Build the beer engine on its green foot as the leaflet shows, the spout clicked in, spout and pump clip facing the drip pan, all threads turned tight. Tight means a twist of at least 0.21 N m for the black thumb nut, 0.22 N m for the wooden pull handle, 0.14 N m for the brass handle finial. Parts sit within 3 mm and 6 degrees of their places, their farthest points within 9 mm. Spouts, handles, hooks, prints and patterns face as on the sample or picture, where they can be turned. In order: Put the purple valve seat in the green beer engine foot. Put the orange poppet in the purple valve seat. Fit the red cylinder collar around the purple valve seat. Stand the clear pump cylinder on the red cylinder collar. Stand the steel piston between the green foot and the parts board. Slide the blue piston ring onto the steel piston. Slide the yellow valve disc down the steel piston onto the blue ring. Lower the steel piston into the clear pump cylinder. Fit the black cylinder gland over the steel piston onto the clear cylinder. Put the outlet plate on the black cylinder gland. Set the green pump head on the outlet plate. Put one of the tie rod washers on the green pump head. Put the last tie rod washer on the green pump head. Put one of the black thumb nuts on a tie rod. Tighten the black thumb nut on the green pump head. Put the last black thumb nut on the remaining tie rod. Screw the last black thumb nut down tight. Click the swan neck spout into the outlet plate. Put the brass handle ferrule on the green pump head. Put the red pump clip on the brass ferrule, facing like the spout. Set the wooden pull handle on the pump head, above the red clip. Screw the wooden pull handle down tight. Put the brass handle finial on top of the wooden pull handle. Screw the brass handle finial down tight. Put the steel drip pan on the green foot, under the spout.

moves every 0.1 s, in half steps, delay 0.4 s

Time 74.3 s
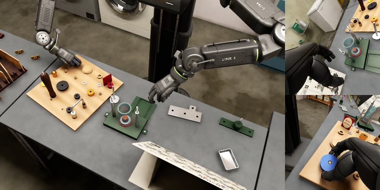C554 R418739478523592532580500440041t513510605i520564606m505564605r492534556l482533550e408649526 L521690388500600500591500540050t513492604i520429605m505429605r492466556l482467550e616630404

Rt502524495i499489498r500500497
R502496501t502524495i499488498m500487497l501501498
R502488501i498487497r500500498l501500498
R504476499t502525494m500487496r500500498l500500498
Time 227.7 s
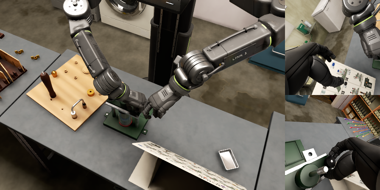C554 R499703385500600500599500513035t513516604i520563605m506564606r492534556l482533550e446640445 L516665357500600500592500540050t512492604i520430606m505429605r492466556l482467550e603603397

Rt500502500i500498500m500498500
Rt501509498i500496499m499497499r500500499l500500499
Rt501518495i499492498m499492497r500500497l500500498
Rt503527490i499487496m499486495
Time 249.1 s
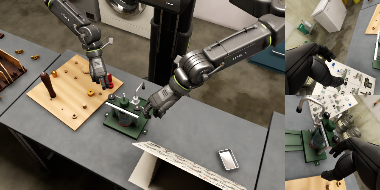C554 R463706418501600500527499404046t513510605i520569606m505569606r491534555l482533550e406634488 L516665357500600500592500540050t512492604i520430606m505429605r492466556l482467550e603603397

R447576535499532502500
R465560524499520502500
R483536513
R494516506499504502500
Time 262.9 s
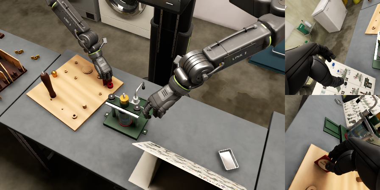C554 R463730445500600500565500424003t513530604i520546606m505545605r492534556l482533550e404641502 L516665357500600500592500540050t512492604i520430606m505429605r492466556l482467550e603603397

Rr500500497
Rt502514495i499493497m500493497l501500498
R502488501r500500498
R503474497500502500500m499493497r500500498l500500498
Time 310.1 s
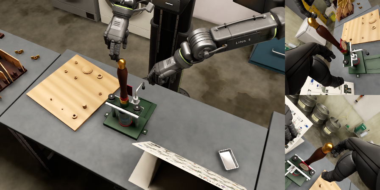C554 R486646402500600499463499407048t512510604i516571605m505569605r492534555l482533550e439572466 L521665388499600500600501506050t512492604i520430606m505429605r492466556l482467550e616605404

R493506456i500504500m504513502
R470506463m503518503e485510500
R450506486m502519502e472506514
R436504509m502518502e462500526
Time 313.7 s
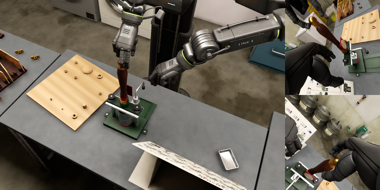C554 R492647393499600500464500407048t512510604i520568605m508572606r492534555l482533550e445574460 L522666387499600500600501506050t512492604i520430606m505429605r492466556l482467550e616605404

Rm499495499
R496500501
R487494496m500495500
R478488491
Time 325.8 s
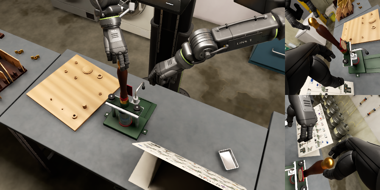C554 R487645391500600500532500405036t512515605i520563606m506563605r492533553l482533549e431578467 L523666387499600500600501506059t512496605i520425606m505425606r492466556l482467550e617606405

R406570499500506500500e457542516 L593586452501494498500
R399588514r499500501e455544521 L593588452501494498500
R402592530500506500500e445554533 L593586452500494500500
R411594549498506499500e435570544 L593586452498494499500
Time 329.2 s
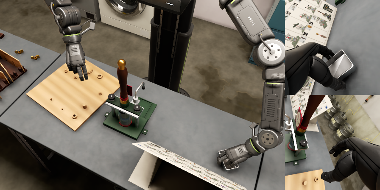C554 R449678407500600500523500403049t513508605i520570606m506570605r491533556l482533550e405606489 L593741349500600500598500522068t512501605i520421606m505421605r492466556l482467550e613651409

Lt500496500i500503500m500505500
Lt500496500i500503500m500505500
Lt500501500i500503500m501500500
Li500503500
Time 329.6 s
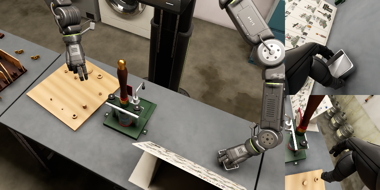C554 R449678407500600500523500403049t513508605i520570606m506570605r491533556l482533550e405606489 L593741349500600500598500522059t513497605i520424606m505426605r492466556l482467550e613652409

Li500503500
Li500504500
Lt500498500i499500500m500501500
Lt500490500i499502500m499505499r500500499l500500499
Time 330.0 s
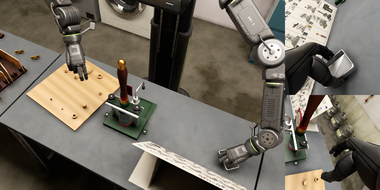C554 R449678407500600500523500403049t513508605i520570606m506570605r491533556l482533550e405606489 L593741349500600500598500522054t513495605i520428606m505428606r492466556l482467550e613651409

Lt501483499i499506499m499508498r500500497l500500498
Lt501481498i500509499m500509498
L499488504t501481498i500510499m500510498r500500497l501500498
L496476507l501500498
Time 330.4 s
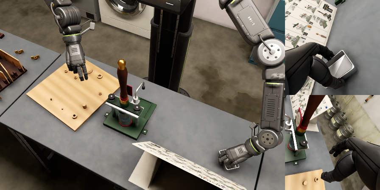C554 R449678407500600500523500403049t513508605i520570606m506570605r491533556l482533550e405606489 L593741349500600500598500522054t512496605i520430606m506428606r492466556l482467550e613651409

L483468520500504500500i499510499r500500498e535474515
L464466539500508500500r500500498l500500498e546472525
L442472563500514500500
L424480581499520502500r499500498l500500498
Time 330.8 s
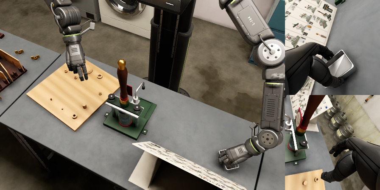C554 R449678407500600500523500403049t513508605i520570606m506570605r491533556l482533550e405606489 L592740349500600500598500522050t513493605i520430605m506430605r492466552l483467547e614650409

L411488593499522502500
L408494599499524502500
L405496600500524500500r500499499l500499499
L405496602500524500500
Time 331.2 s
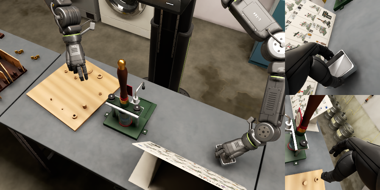C554 R449678407500600500523500403049t513508605i520570606m506570605r491533556l482533550e405606489 L588736354500600500598500518050t513493605i520430605m505430605r492467550l483467545e621646413

L405496600502524501500e494494492
L407496600501524503500e488498486
L407496600501524503500t500481498r500499499l500499499
L407496600500524500500
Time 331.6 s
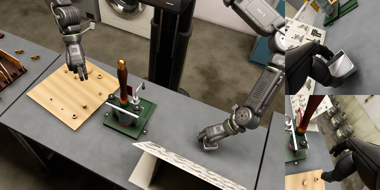C554 R449678407500600500523500403049t513508605i520570606m506570605r491533556l482533550e405606489 L572735370500600499600500504050t513493605i520430605m505430605r492467549l482467544e626642416

L407496600500524500500
L405496600502522501500
L406496598501522503500
L408496599499522502500t501481498r500499499
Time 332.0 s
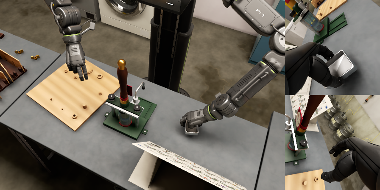C554 R449678407500600500523500403049t513508605i520570606m506570605r491533556l482533550e405606489 L556734387500600500600500490050t512493605i520430605m505430605r492466548l482466543e624642414

L408496599500524500500e441538475
L408496599500524500500e434544477
L411498595500522500500e430548482
L416500585500520500500
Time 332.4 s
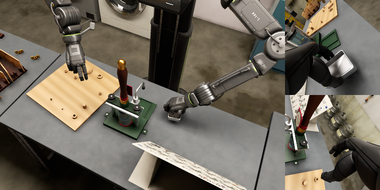C554 R449678407500600500523500403049t513508605i520570606m506570605r491533556l482533550e405606489 L540734404500600500597500476050t512493605i520430605m505430605r492465547l482465543e618645410

L427502552500516500500
L438504510499512502500
L445506461
L450506425
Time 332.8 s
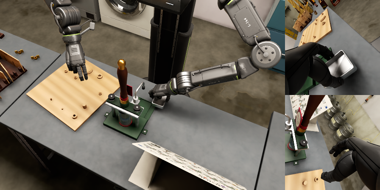C554 R449678407500600500523500403049t513508605i520570606m506570605r491533556l482533550e405606489 L522734422500600500592500462050t512493605i520430605m505430605r492464547l482465542e605654406

L457504419
L466502430
L478500457
hold
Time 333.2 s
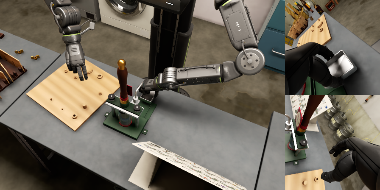C554 R449678407500600500523500403049t513508605i520570606m506570605r491533556l482533550e405606489 L511735423500600500590500455050t512493605i520430605m505430605r492464547l482465542e595657402

hold
hold
hold
L501500503501498490500
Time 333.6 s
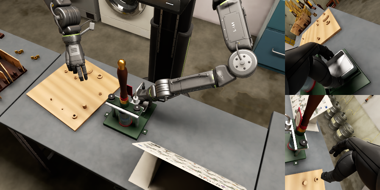C554 R448678407501600500523500403049t513508605i520570606m506570605r491533556l482533550e405606489 L505736412500600500590500455050t512493605i520430605m505430605r492464547l482465542e590656400

L501500503502498480500
L501502503502498482500
L501504504
L499506502
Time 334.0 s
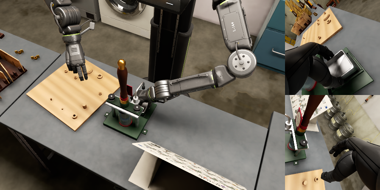C554 R449678407501600500523500403049t513508605i520570606m506570605r491533556l482533550e405606489 L505736411501600500590499456050t512493605i520430605m505430605r492464547l482465542e589656400

L499506502
L496504499t502481498
L494502500
L494500500499500502500
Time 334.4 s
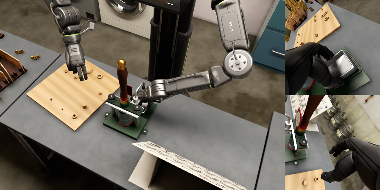C554 R448678407501600500523500403049t513508605i520570606m506570605r491533556l482533550e405606489 L505737411509600501590492457050t512493605i520430605m505430605r492464547l482465542e586656399

L496500501501500504500
L498502499499500508500
L502504501498500512500
L504506501498500512500
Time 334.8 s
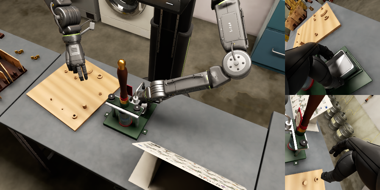C554 R449678407501600500523500403049t513508605i520570606m506570605r491533556l482533550e405606489 L504738411509600501590493456050t512493605i520430605m505430605r492464547l482465542e585657399

L504508501498500512500
L506506502
L508504502
hold
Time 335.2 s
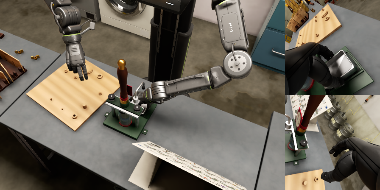C554 R449678407500600500523500403049t513508605i520570606m506570605r491533556l482533550e405606489 L504738411503600501590498456050t513494605i520431605m506431605r492464547l482465542e587657400

hold
hold
Lt501490500i500504500m500505500
Lt501500500i500500501m500501500
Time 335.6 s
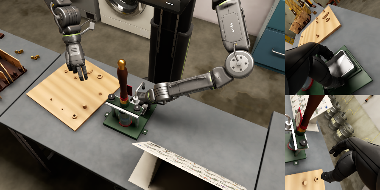C554 R448678407501600500523500403049t513508605i520570606m506570605r491533556l482533550e405606489 L505739411500600500590500456050t513494605i520431605m505431605r492464547l482465542e588658401

Lt500501500i500499500m500499500
Lt500502500i500499500m500499500
L501500503t500502500i500498500m500498500
Lt500503500i500497500m500498500
Lt500505500i500493500m500493500r500500502l500501503
Lt500503500r500501503
Lr500502506l500501505
Lr500501503l500501503
L505494512
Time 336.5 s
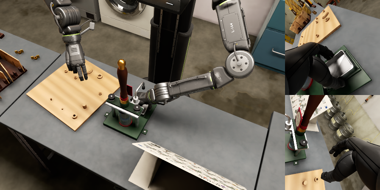C554 R449678407501600500523500403049t513508605i520570606m506570605r491533556l482533550e405606489 L505739411500600500590500456058t512498605i520426606m506427605r492464547l482465543e589658401

L516488530r500500502l500500501e513490498
L532478552l501500501
L552470573500498500500l501500501
L576462577500492500500r500500502l500500501
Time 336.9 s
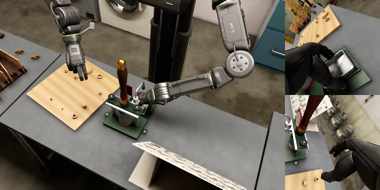C554 R449678407501600500523500403049t513508605i520570606m506570605r491533556l482533550e405606489 L505739411500600500590500456066t512500605i520421606m506421605r492466552l482467547e589658401

L601458559500486500500l500500501
L616458524500480500500l500500501
L621458490502476501500
L611460456502474501500
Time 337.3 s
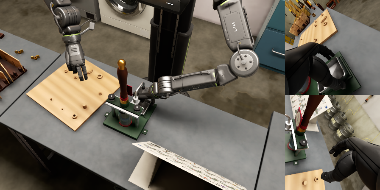C554 R448678407501600500523500403049t513508605i520570606m506570605r491533556l482533550e405606489 L511736420500600500590500457066t512500605i520421606m506421605r492466554l482467549e598656403

L593460427501476498500
L569464417501478498500
L545470424500484500500
L525480447500490500500
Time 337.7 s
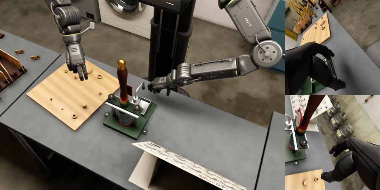C554 R449678407501600500523500403049t513508605i520570606m506570605r491533556l482533550e405606489 L528729424499600500594500466066t512500605i520421606m506421605r492466555l482467550e614650409

L512490470
hold
L501498498
hold
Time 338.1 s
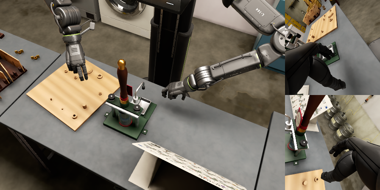C554 R449678407501600500523500403049t513508605i520570606m506570605r491533556l482533550e405606489 L541723412500600500598500479066t512500605i520421606m506421605r492466555l482467550e625639413

hold
hold
hold
L499500502
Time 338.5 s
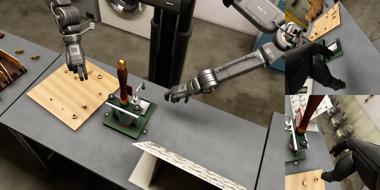C554 R449678407500600500523500403049t513508605i520570606m506570605r491533556l482533550e405606489 L542722408500600500598500481066t512500605i520421606m506421605r492466555l482467550e625637413

hold
hold
hold
hold
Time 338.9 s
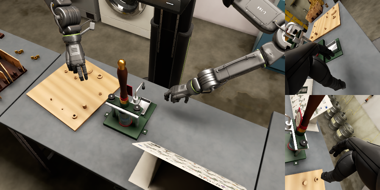C554 R449678407500600500523500403049t513508605i520570606m506570605r491533556l482533550e405606489 L542722408500600500598500481066t512500605i520421606m506421605r492466555l482467550e625637413

hold
hold
hold
hold
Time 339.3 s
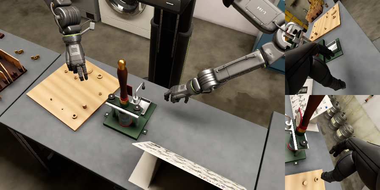C554 R449678407500600500523500403049t513508605i520570606m506570605r491533556l482533550e405606489 L542722408500600500598500481066t512500605i520421606m506421605r492466555l482467550e625637413

done
